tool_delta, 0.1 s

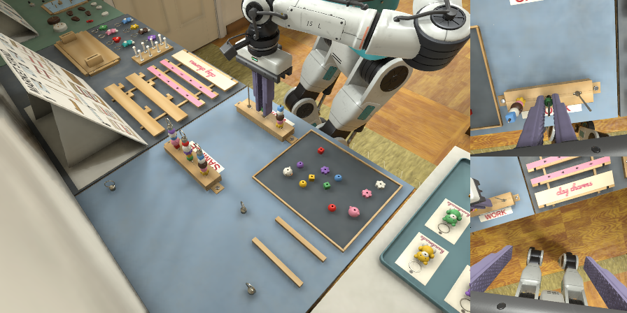R 35 303 824, 0 100 0, -30 0 95, 128. L 31 515 587, 1 100 1, -67 0 74, 14. Base. Camera 565, -6 77 64, 100 8 0

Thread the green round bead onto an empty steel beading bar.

L500501512500501500495
